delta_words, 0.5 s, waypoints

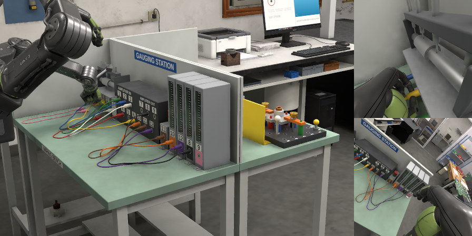R -298 270 1533, 0 100 0, 85 0 53, 96, tips 15 -12 123, 21 106 124, 4 106 125, -13 107 122, -28 104 102. L -359 674 2250, 30 93 20, 51 2 -86, 1, tips 17 -36 106, 18 -58 108, 6 -45 63, -10 -43 56, -22 -41 51. Base. Camera 710, -1 31 95, 100 3 0

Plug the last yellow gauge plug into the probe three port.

R right 2 down 1 tipaway 0t500500500 L left 21 up 16 near 10 tipaway 1 tipright 1 open 5t500503500i499496500m500500500r500500500l501501501 B500500500
